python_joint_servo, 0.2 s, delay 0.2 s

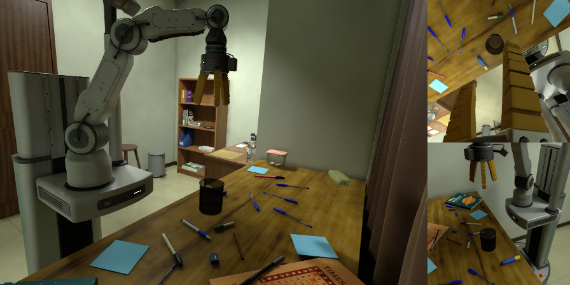R joints -33 20 65 95 48, 401 219 369, 0 0 -100, -27 -96 0, 81. Torso joints 511. Camera 814 -390 403, -54 82 -21, 83 56 5
arm.servo_j([-0.568, 0.342, 1.135, 1.667, 0.845])
arm.gripper.move(0.081)
torso.move(0.511)

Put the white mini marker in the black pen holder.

arm.servo_j([-0.484, 0.367, 1.255, 1.518, 1.343])
arm.gripper.move(0.035)
